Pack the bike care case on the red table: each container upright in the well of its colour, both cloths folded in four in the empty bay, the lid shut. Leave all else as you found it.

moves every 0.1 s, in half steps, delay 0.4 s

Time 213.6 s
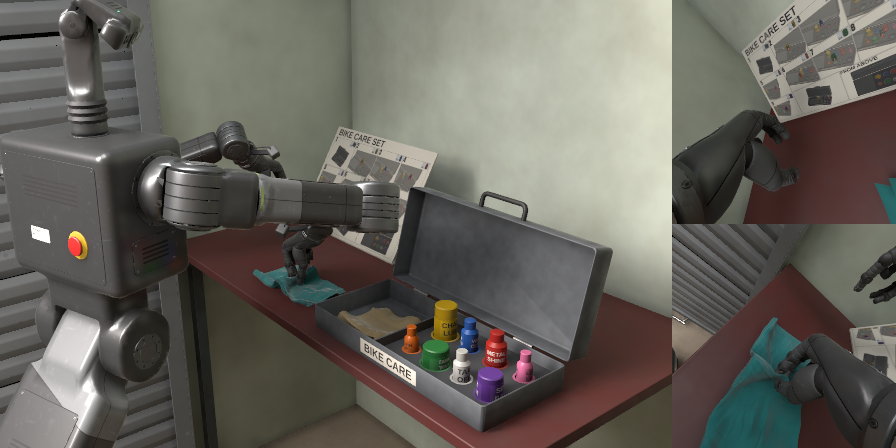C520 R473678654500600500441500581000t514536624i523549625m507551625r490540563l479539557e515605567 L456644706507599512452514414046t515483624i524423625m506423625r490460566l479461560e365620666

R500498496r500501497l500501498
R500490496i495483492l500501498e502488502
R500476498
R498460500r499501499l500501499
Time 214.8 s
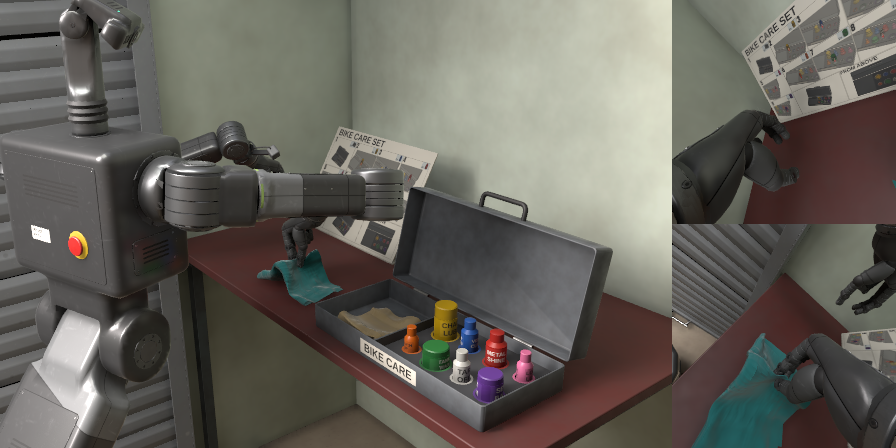C520 R474665654500600499440500580000t514537624i523549625m507551625r490542556l478541551e517598566 L456644706507599512452514414046t515483624i524423625m506423625r490460566l479461560e365620666

R508454492e506478490
R512458488e508482484
R518462484
R522470476
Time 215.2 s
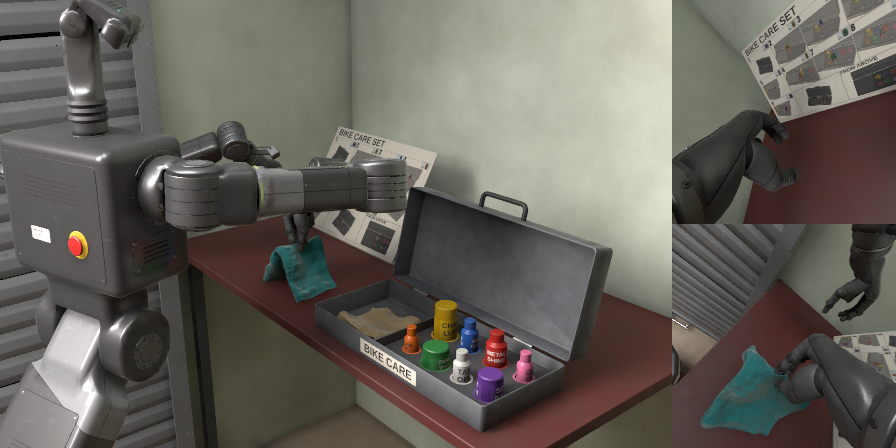C520 R475656654500600500440500580000t514537624i523549625m507551625r490543556l478541551e518594565 L456644706507599512452514414046t515483624i524423625m506423625r490460566l479461560e365620666

R524480470
R526488466
R524494466
R520496470
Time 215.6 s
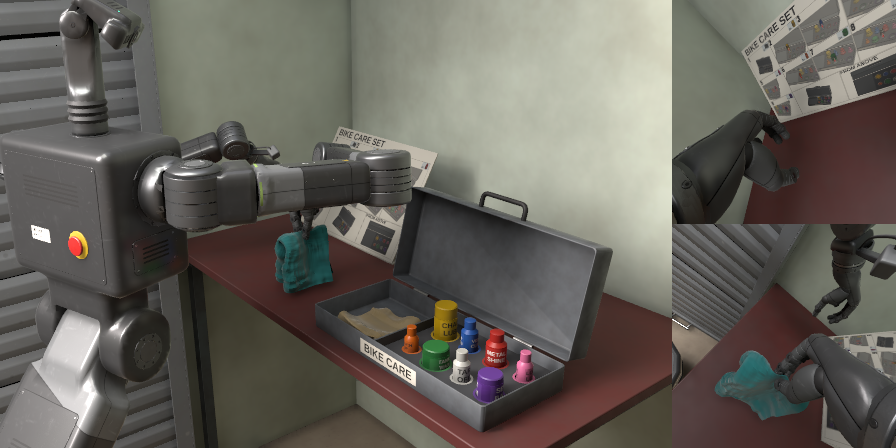C520 R478648651500600499440501580000t514537624i523549625m507551625r490543556l478541551e520589561 L456644706507599512452514414046t515483624i524423625m506423625r490460566l479461560e365620666

R516496476
R510498484
R506498490
R502498494
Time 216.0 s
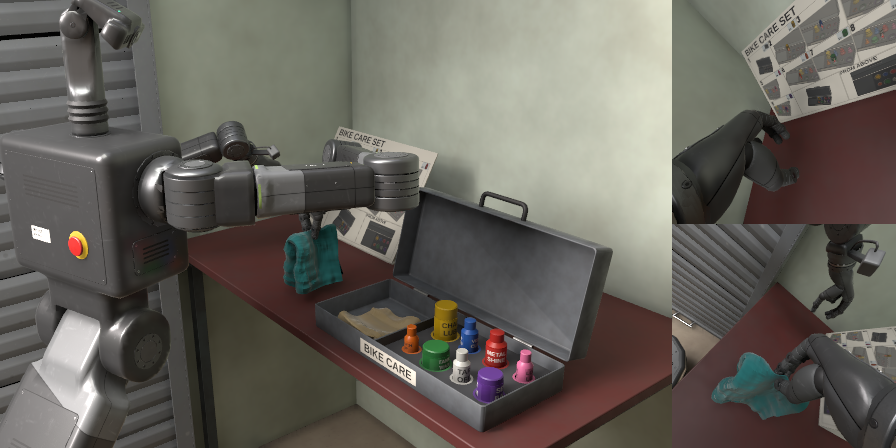C520 R483646645500600500440500580000t514537624i523549625m507551625r490543556l478541551e523589554 L456644706507599512452514414046t515483624i524423625m506423625r490460566l479461560e365620666

hold
hold
hold
hold
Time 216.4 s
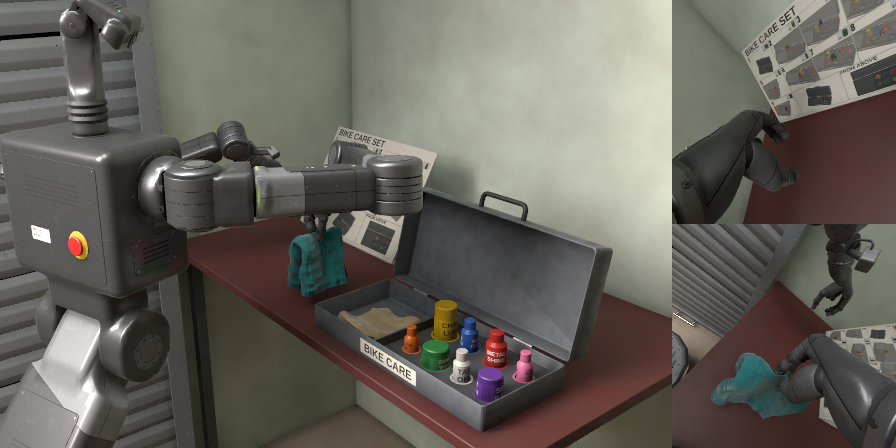C520 R486646641500600499440500580000t514537624i523549625m507551625r490543556l478541551e524589550 L456644706507599512452514414046t515483624i524423625m506423625r490460566l479461560e365620666

hold
hold
hold
hold
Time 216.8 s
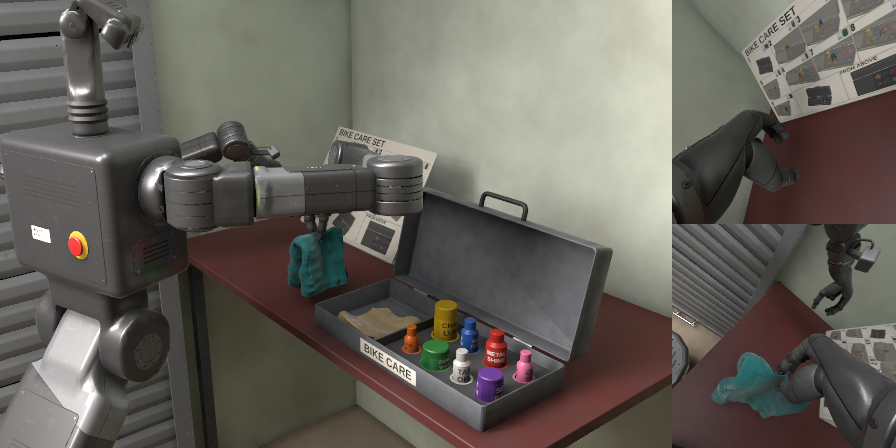C520 R487646641500600499440501580000t514537624i523549625m507551625r490543556l478541551e524589549 L456644706507599512452514414046t515483624i524423625m506423625r490460566l479461560e365620666

hold
hold
hold
hold
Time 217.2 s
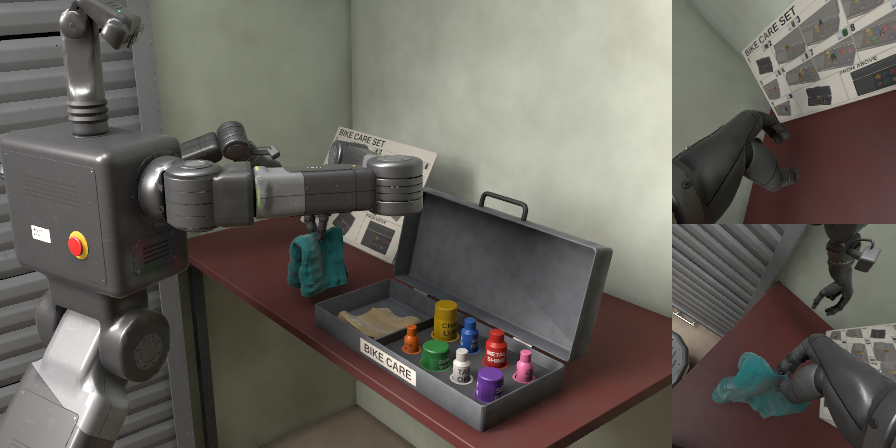C520 R487646641500600499440501580000t514537624i523549625m507551625r490543556l478541551e524589549 L456644706507599512452514414046t515483624i524423625m506423625r490460566l479461560e365620666

hold
R504500492
R512502484502500500500
R522504474504502502500e506500468
R528506466
R530508464504500502500
R528510464504500502500
R528510464504500502500
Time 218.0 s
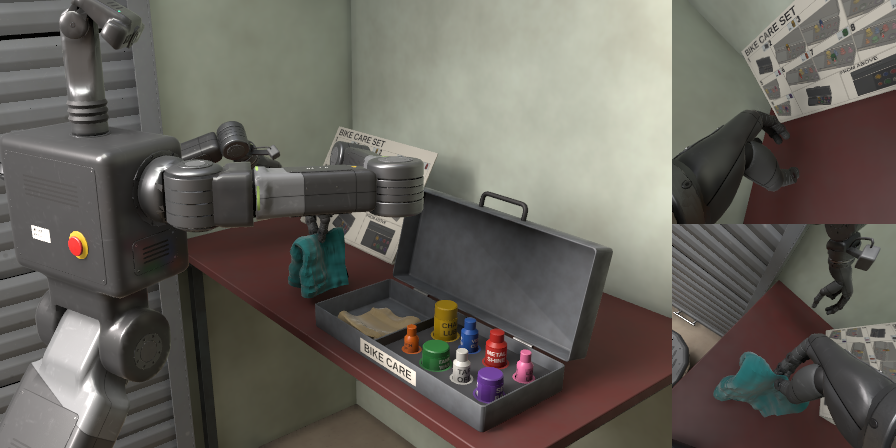C520 R487646640500600499440501580000t514537624i523549625m507551625r490543556l478541551e524589547 L456644706507599512452514414046t515483624i524423625m506423625r490460566l479461560e365620666

R526510462504500504500
R526512462
R526514462504500502500
R524514462504500504500
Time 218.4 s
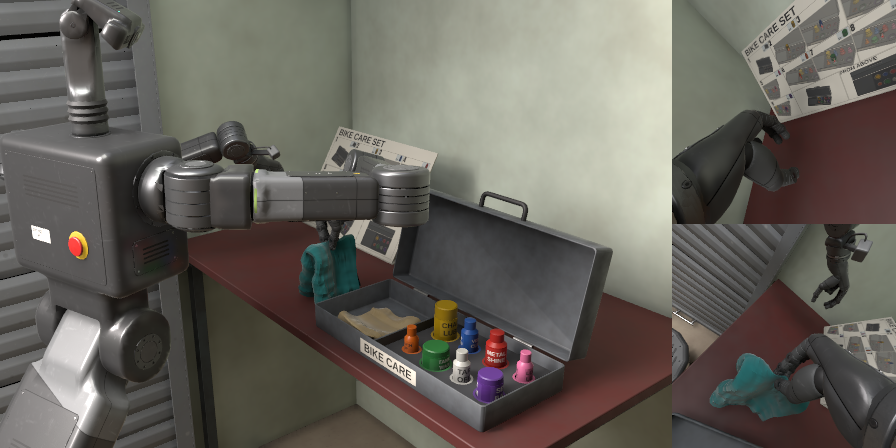C520 R494648633498600503441497580000t514537624i523549625m507551625r490543556l478541551e525591538 L456644706507599512452514414046t515483624i524423625m506423625r490460566l479461560e365620666

R524516462504500504500
R524516464504500504500
R524514464506500502500
R524514464506500502500
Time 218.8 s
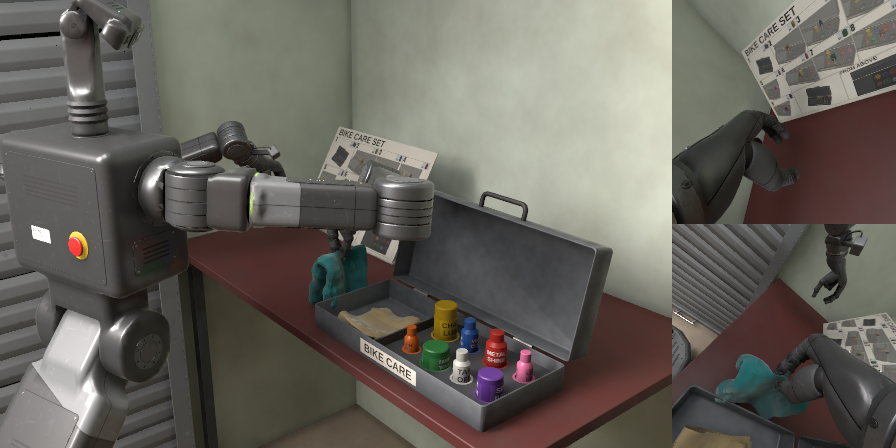C520 R500651625496600506441493580000t514537624i523549625m507552625r490543556l478541551e526593528 L456644706507599512452514414046t515483624i524423625m506423625r490460566l479461560e365620666

R524514462504500504500
R526512462504500504500
R524512462504500504500e494494472
R524512462504500504500
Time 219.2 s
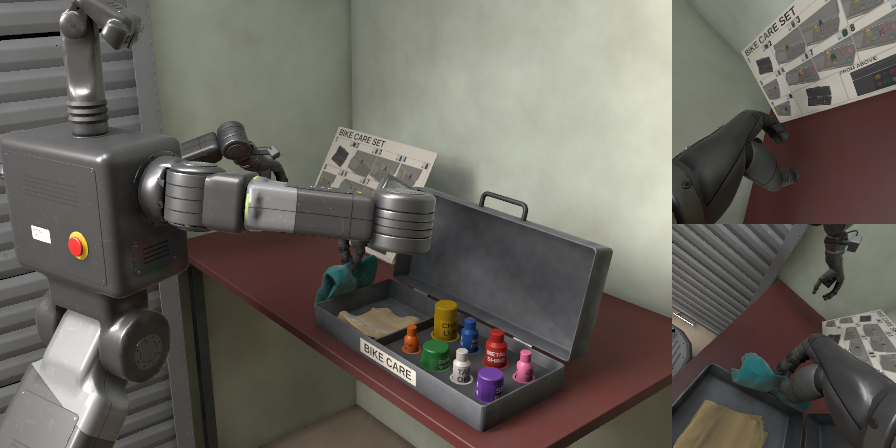C520 R505654618493599509441489580000t514537624i523549625m507552625r490543556l478541551e525595520 L456644706507599512452514414046t515483624i524423625m506423625r490460566l479461560e365620666

R526512462506500502500
R524512462504500502500
R524510462504500504500
R526508462506500504500
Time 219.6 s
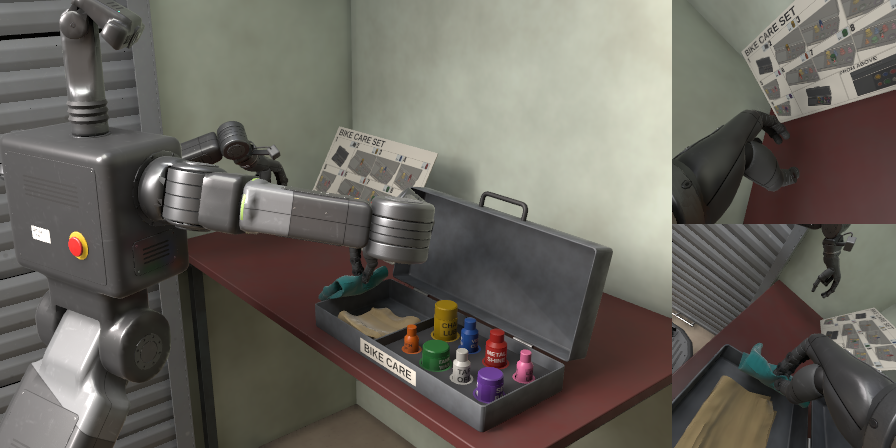C520 R512658609490599513442484580000t514537624i523549625m507552625r490543556l478541551e523595512 L456644706507599512452514414046t515483624i524423625m506423625r490460566l479461560e365620666

R526510462506500504500
R524510462
R524512464502500502500
R520512468502500502500
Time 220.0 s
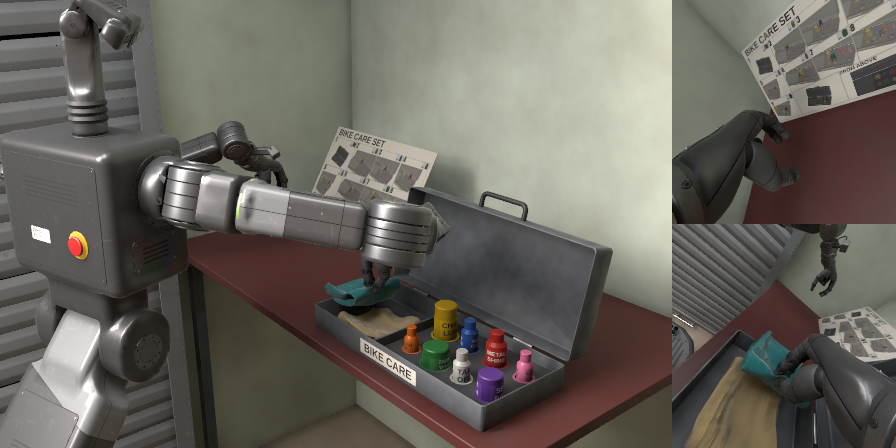C520 R518661602488598516442480579000t514537624i523549625m507552625r490543556l478541551e521595506 L456644706507599512452514414046t515483624i524423625m506423625r490460566l479461560e365620666

R516512474502500502500
R510508482
R506506488
R502502492
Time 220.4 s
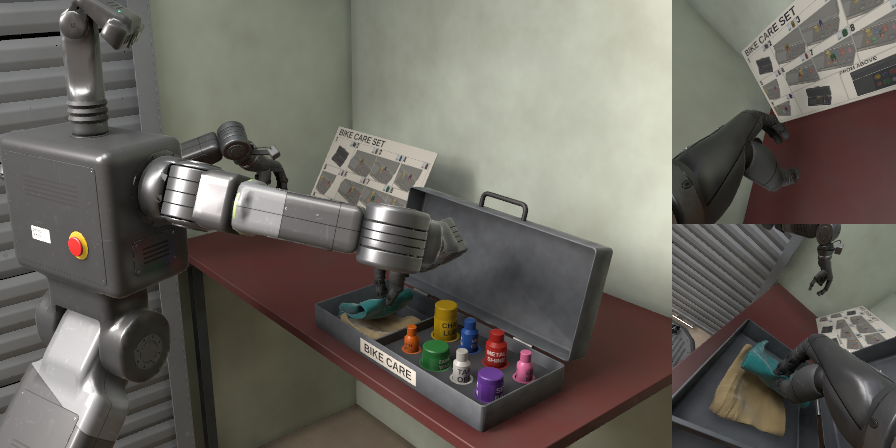C520 R524664594486597519443476578000t514537624i523549625m507552625r490543556l478541551e520594502 L456644706507599512452514414046t515483624i524423625m506423625r490460566l479461560e365620666

R500500496
hold
hold
hold
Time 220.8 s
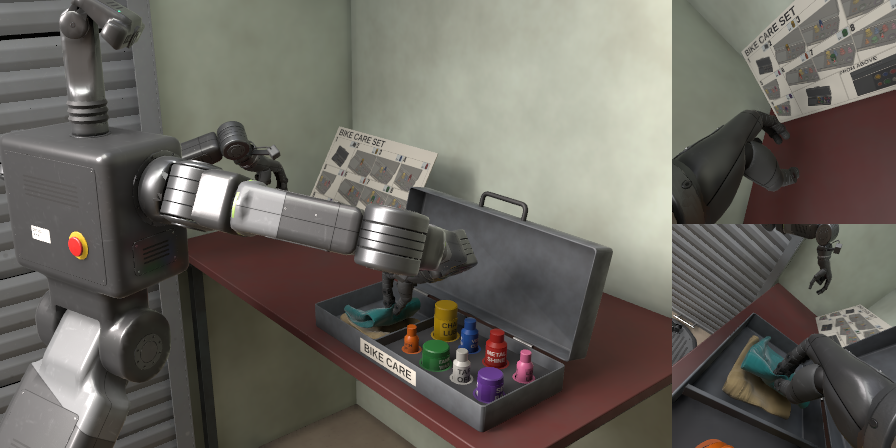C520 R527666590484597520443474578000t514537624i523549625m507552625r490543556l478541551e519595500 L456644706507599512452514414046t515483624i524423625m506423625r490460566l479461560e365620666

hold
hold
R496496500
hold
R498496500502500500500
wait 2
R498498498
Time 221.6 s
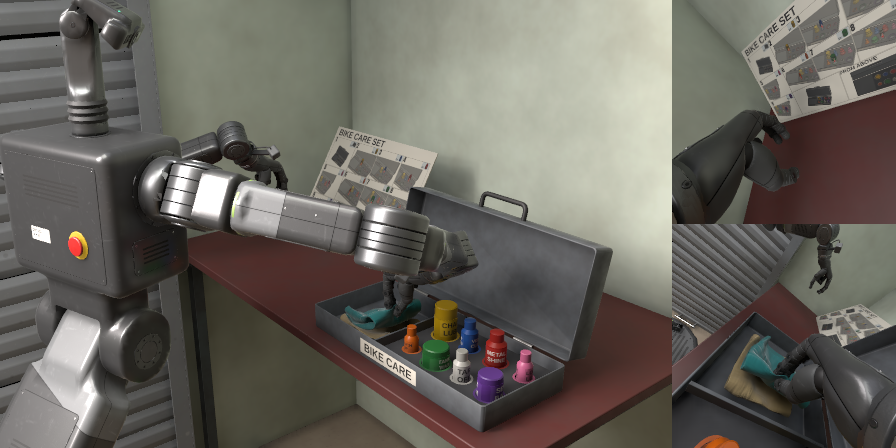C520 R527667589485597520443474578000t514537624i523549625m507551625r490543556l478541551e519595500 L456644706507599512452514414046t515483624i524423625m506423625r490460566l479461560e365620666

R498500498
R498502496
R500502496
R500502494
R500502494
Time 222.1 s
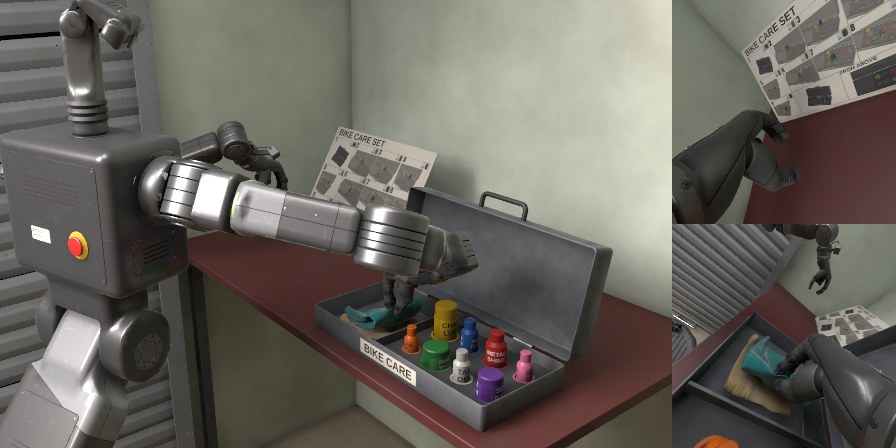C520 R527666589484596521443474578000t514537624i523549625m507551625r490543556l478541551e519595500 L456644706507599512452514414046t515483624i524423625m506423625r490460566l479461560e365620666

hold
R498498498500498498500
hold
hold
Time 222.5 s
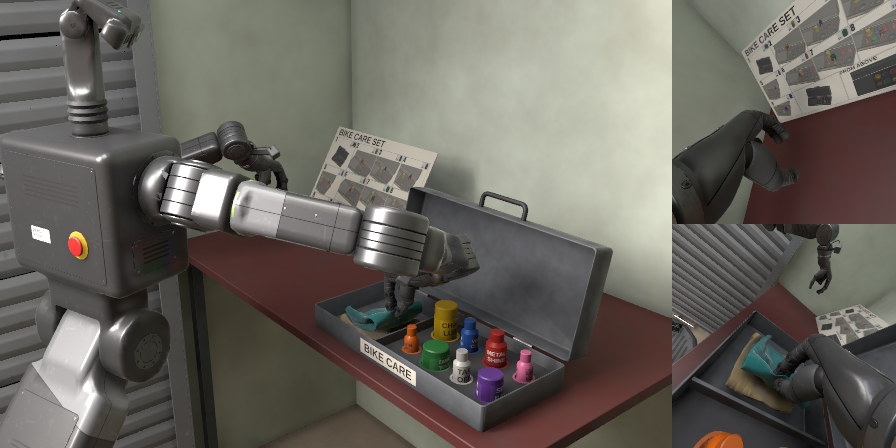C520 R527667588484596521443474578000t514537624i523549625m507551625r490543556l478541551e519595500 L456644706507599512452514414046t515483624i524423625m506423625r490460566l479461560e365620666

Rm498483490
Rt504524490i498492496m499491494r500499502l500500501
Rt502504498i501511502m500506499r500498506l500499503
Rt501489500i501519500m500517500l501498507
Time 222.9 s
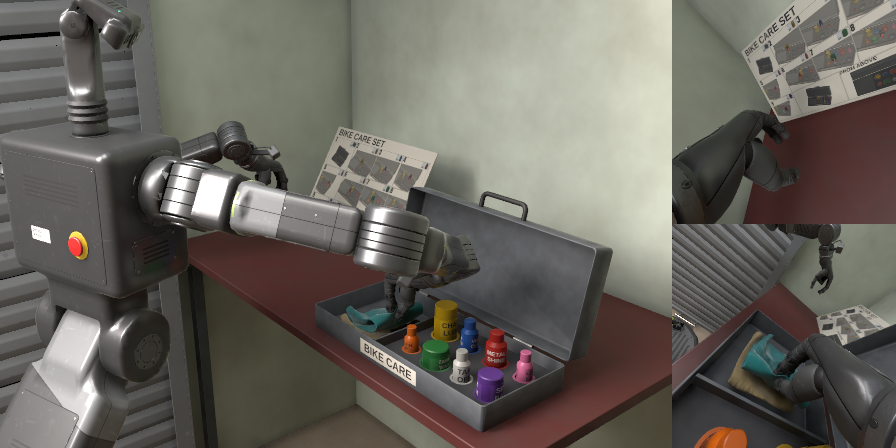C520 R527668588485597521442474577000t514537624i523549625m507551625r490543556l478541551e519595500 L456644706507599512452514414046t515483624i524423625m506423625r490460566l479461560e365620666

Rt500485501i500519500m499517501
Rr500500502
Rt500494501i500505500m500504500r500500502l500500502
Rt500499500i500501500r500500502
Ri500499500r500500502
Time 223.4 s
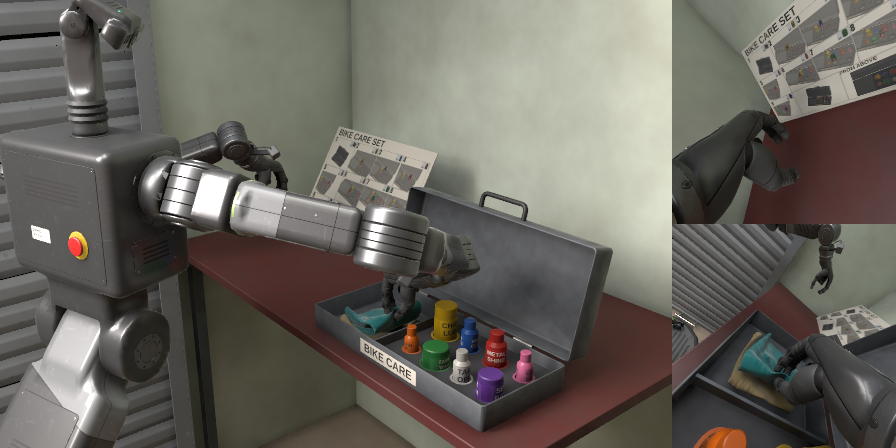C520 R527668588485597521442474577014t515533623i524562626m507562625r490541561l479540556e519595500 L456644706507599512452514414046t515483624i524423625m506423625r490460566l479461560e365620666

Rr500500502l500500501
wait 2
R500486496498500500500
R500474494498502500500
R502458492498504500500
R504446492498506498500
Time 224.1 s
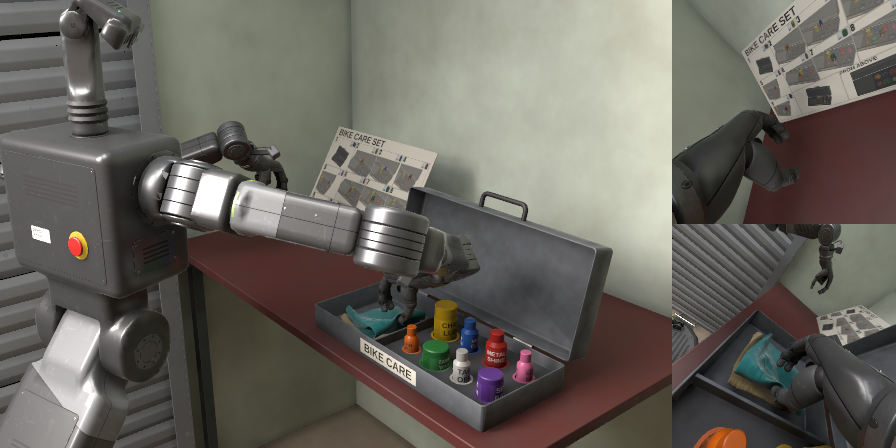C520 R527668588485597521442474577030t515524624i524569626m506570625r490541565l478539560e519595500 L456644706507599512452514414046t515483624i524423625m506423625r490460566l479461560e365620666

R504440494498510498500
R502444494496514498500
R502450496498516498500
R500456496500516500500
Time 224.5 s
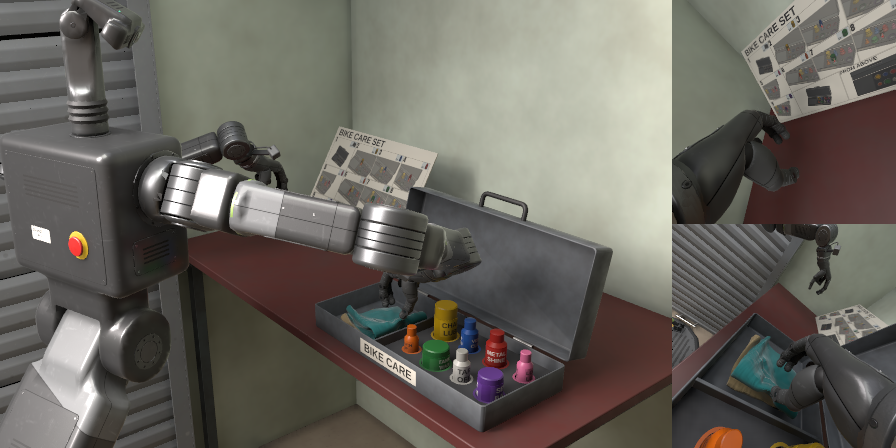C520 R528663587485597520443475578030t515524624i524569626m506570625r490541566l478539560e518593498 L456644706507599512452514414046t515483624i524423625m506423625r490460566l479461560e365620666

R500466498500512500500
R498478500500508500500
R498486500
R498492500500502500500
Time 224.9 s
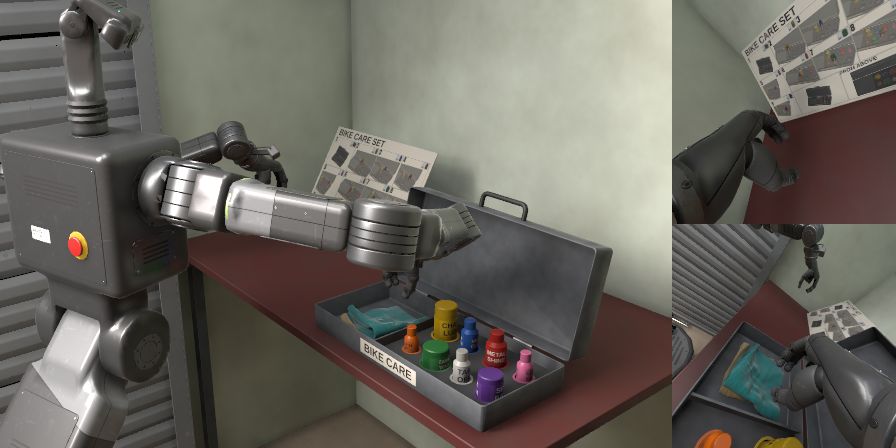C520 R529652586488597519450477584030t515524624i524569626m506570625r490541566l478539560e516589492 L456644706507599512452514414046t515483624i524423625m506423625r490460566l479461560e365620666

hold
hold
hold
R498496502
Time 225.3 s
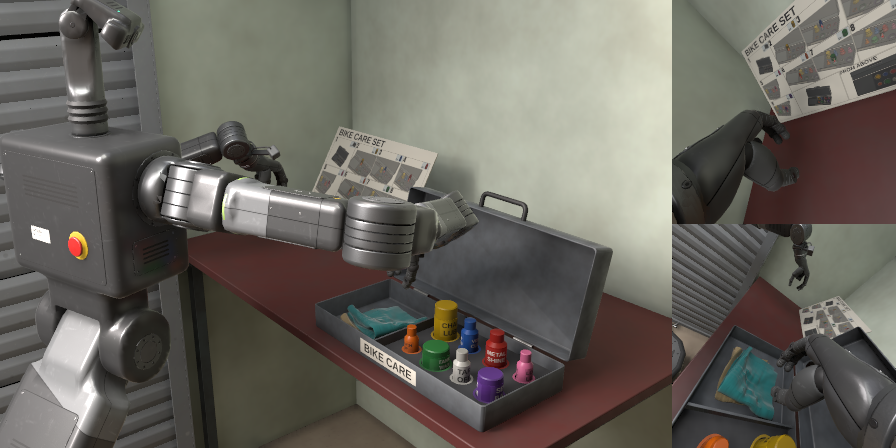C520 R530647585490597520456477587030t515524624i524569626m506570625r490541566l478539560e514588490 L456644706507599512452514414046t515483624i524423625m506423625r490460566l479461560e365620666

R498496506 B500500498
R496498510500498500500 B499500495
R496498516 B498500493
R496496520500496500500 B498501491
R496496524500494500500 B498501488
R496498532500494500500 B497501486
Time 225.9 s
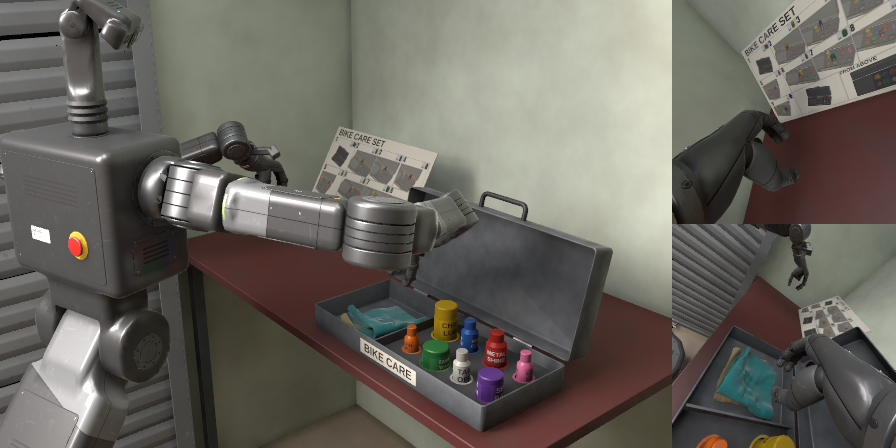C520 R530647586490597520457477587030t515524624i524569626m506570625r490541566l478539560e514588490 L457644706507599512451514414046t515483624i524423625m506423625r490460566l479461560e365620666

R496498536500494498500 B497500485
R496498538500494498500 B496500483
R496496540500492500500 B496501481
R496496544500492500500e520506542 B496501480
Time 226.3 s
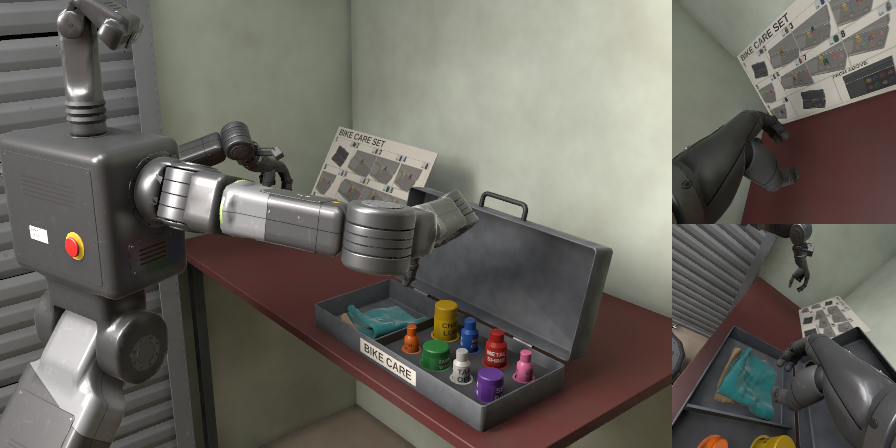C520 R530647586489597520457477587030t515524624i524569626m506570625r490541566l478539560e514589490 L459644704507599512449514415046t515483624i524423625m506423625r490460566l479461560e367620667

R494496548500492500500 B496501479
R494496552500492500500 B495501478
R494498550500490500500 B495501477
R494498550500490498500 B495501476
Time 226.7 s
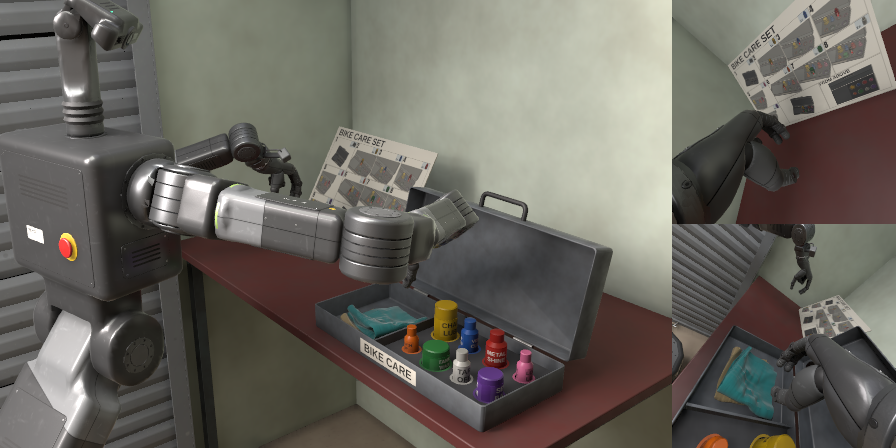C520 R530647586490597520457478587030t515524624i524569626m506570625r490541566l478539560e513592489 L465644700508599511445514417046t515483624i524423625m506423625r490460566l479461560e372620667

R496498550500490498500 B496501476
R496498552500492500500 B496501477
R494496554500492500500 B495501477
R494496550500490500500 B495501478
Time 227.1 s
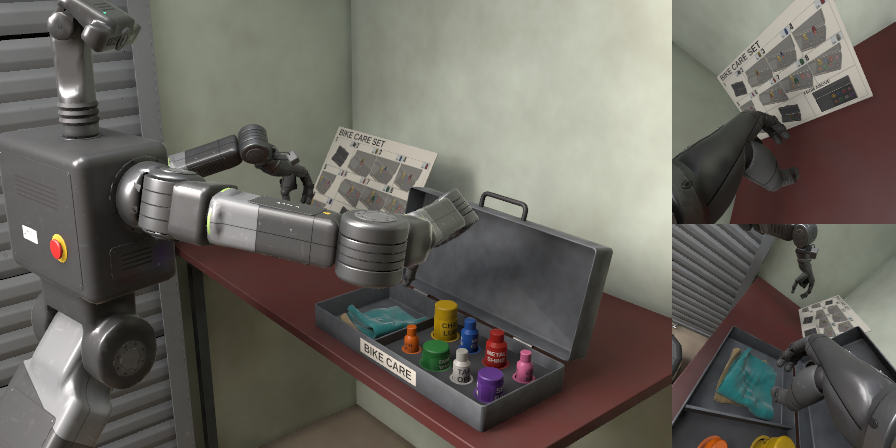C520 R530647586489597520457478587030t515524624i524569626m506570625r490541566l478539560e511594490 L473644693508599511440514421046t515483624i524423625m506423625r490460566l479461560e378620667

R494496546502490498500 B496501478
R494498544502492498500 B496501480
R496498544500494500500 B496501481
R496498540500494500500 B496500482
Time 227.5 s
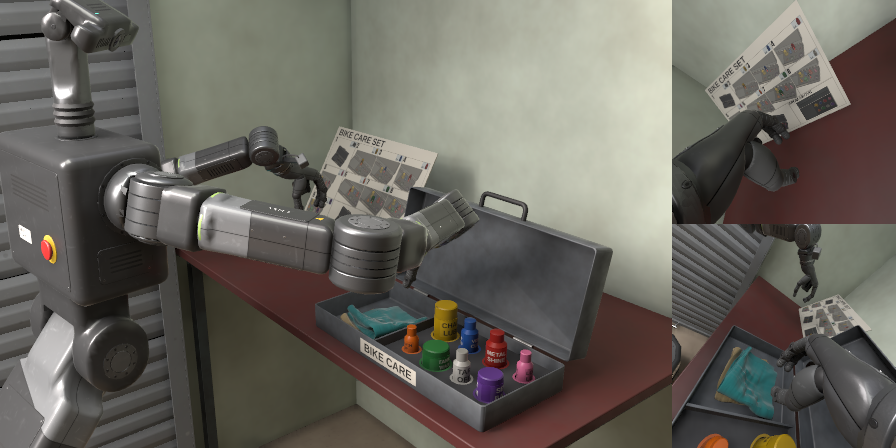C520 R530647586489598519457478588030t515524624i524569626m506570625r490541566l478539560e509596491 L482644685509599510434514426046t515483624i524423625m506423625r490460566l479461560e384620666

R496498534500494500500 B497500484
R496498530500494500500 B497501486
R496496528500494498500e508494532 B497501488
R496496524 B498500490
